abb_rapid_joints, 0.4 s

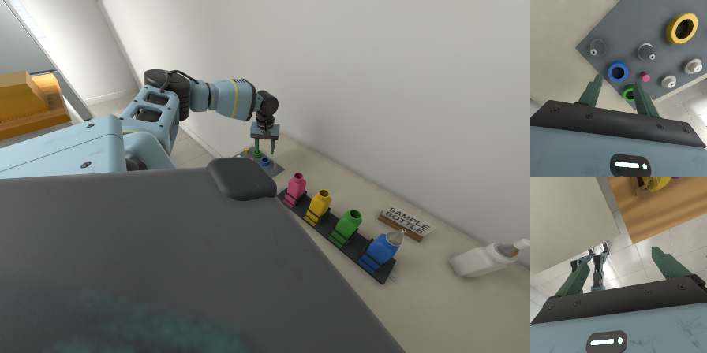R joints 123 80 -86 129 -80 100 -130, 352 -363 251, 0 -1 -100, 0 -100 1, 110. L joints 118 75 -115 78 95 -72 51, 453 592 79, -1 1 -100, -76 65 1, 54. Torso joints 446. Base. Head 58 47. Camera 133 68 560, 36 59 -73, 85 -52 0
T_ROB_R: MoveAbsJ [122.7,80.1,-86.0,129.3,-79.6,100.2,-129.8], vmax, fine, tool0;
T_ROB_R: g_MoveTo 110.0;
T_ROB_L: MoveAbsJ [117.9,75.3,-114.9,77.9,95.2,-72.2,50.7], vmax, fine, tool0;
T_ROB_L: g_MoveTo 53.8;
Set_torso [446.0];
Set_base [0.0,0.0,0.0];
Set_head [58.4,46.5];

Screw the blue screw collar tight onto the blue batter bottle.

T_ROB_R: MoveAbsJ [122.7,80.0,-86.0,129.2,-79.6,100.2,-129.8], vmax, fine, tool0;
T_ROB_L: MoveAbsJ [117.9,73.6,-119.8,76.6,97.2,-67.6,50.3], vmax, fine, tool0;
Set_base [0.1,0.0,0.0];
